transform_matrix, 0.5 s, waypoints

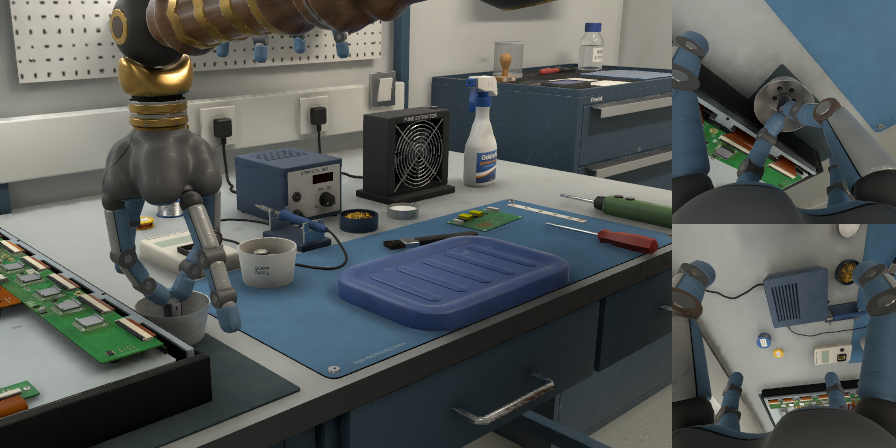R 746 -359 1090, 0 0 -100, 17 99 0, 195, tips 0 -110 179, 109 0 179, 0 109 179, -109 0 179. L 792 228 864, 0 0 -100, -71 -70 0, 3, tips 0 12 178, 116 0 177, 1 -11 178, -121 0 175. Camera 544 1024 1168, 8 -96 -27, -100 -8 -1
right matrix: -0.986 0.170 -0.005 0.746 0.170 0.986 -0.003 -0.359 0.004 -0.004 -1.000 1.090; gripper: 0.195; thumb: 0.000 -0.110 0.179; index: 0.109 0.000 0.179; middle: 0.000 0.109 0.179; ring: -0.109 0.000 0.179
left matrix: 0.702 -0.712 0.000 0.792 -0.712 -0.702 0.002 0.228 -0.002 -0.002 -1.000 0.864; gripper: 0.003; thumb: 0.000 0.012 0.178; index: 0.116 0.000 0.177; middle: 0.001 -0.011 0.178; ring: -0.121 0.000 0.175

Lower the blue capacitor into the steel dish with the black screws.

right matrix: -0.986 0.169 -0.005 0.746 0.169 0.986 -0.002 -0.360 0.004 -0.003 -1.000 1.090
left matrix: 0.702 -0.712 0.002 0.791 -0.712 -0.702 0.003 0.227 -0.001 -0.003 -1.000 0.858; gripper: 0.000; thumb: 0.000 0.003 0.173; index: 0.115 0.000 0.177; middle: 0.000 0.001 0.171
